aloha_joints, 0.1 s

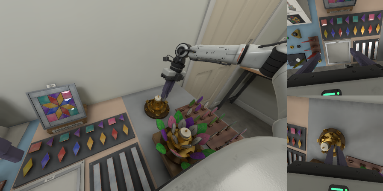R joints 112 63 -117 88 -66 78 19, 483 -346 91, 0 26 -97, 1 -97 -26, 13. L joints 119 64 -93 120 -66 103 -121, 350 270 219, 0 0 -100, 0 -100 0, 128. Torso joints 308. Base. Camera 145 -37 477, 67 -33 -66, -44 -90 0
[2.084, 1.109, -1.617, 2.100, -1.158, 1.806, -2.105, 1.00, 1.950, 1.094, -2.042, 1.536, -1.147, 1.356, 0.339, 0.10, 0.308, 0.000, 0.000, 0.000]

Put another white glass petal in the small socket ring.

[2.084, 1.109, -1.617, 2.101, -1.158, 1.806, -2.104, 1.00, 1.958, 1.097, -2.037, 1.534, -1.145, 1.370, 0.338, 0.10, 0.308, 0.000, 0.000, 0.000]
